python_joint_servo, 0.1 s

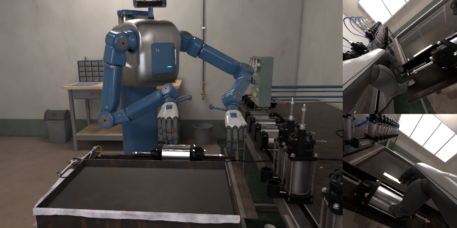R joints -11 10 -32 133 -43 -99 67, 486 -177 283, 18 -5 -98, 68 -72 16, 98, tips 22 7 177, 30 126 178, 6 126 178, -18 127 173, -39 129 154. L joints 54 40 -86 105 31 -40 39, 679 39 234, 10 -8 -99, -74 67 -13, 45, tips 22 -33 177, 34 -99 178, 9 -99 178, -14 -57 94, -30 -56 85. Torso joints 500. Camera 1547 -1061 749, -75 61 -24, 63 77 -2
right.servo_j([-0.192, 0.168, -0.557, 2.325, -0.745, -1.731, 1.168])
right.gripper.move(0.098)
right.move_thumb(0.022, 0.007, 0.177)
right.move_index(0.030, 0.126, 0.178)
right.move_middle(0.006, 0.126, 0.178)
right.move_ring(-0.018, 0.127, 0.173)
right.move_little(-0.039, 0.129, 0.154)
left.servo_j([0.945, 0.705, -1.503, 1.824, 0.545, -0.697, 0.684])
left.gripper.move(0.045)
left.move_thumb(0.022, -0.033, 0.177)
left.move_index(0.034, -0.099, 0.178)
left.move_middle(0.009, -0.099, 0.178)
left.move_ring(-0.014, -0.057, 0.094)
left.move_little(-0.030, -0.056, 0.085)
torso.move(0.500)

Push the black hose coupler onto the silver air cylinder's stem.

right.servo_j([-0.154, 0.121, -0.516, 2.253, -0.662, -1.784, 1.121])
right.move_little(-0.039, 0.129, 0.155)
left.servo_j([1.021, 0.663, -1.574, 1.768, 0.682, -0.748, 0.629])
left.gripper.move(0.035)
left.move_thumb(0.022, -0.042, 0.175)
left.move_index(0.034, -0.094, 0.177)
left.move_middle(0.009, -0.095, 0.177)
left.move_ring(-0.014, -0.057, 0.091)
left.move_little(-0.030, -0.056, 0.083)
